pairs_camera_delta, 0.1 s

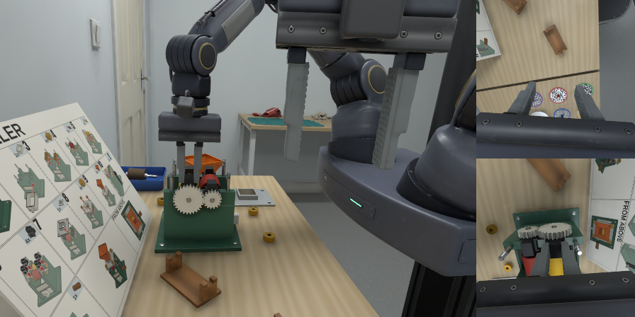R -95 34 600, -6 96 27, -99 -2 -15, 17. L 79 -8 243, -6 96 27, 99 9 -10, 60. Base. Camera 345, 6 -96 -27

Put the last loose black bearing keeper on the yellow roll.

R: position x=-1 y=+5 z=+0 rotation rx=-0.1 ry=+0.0 rz=+0.0 grip=-17 | L: position x=+0 y=+0 z=+0
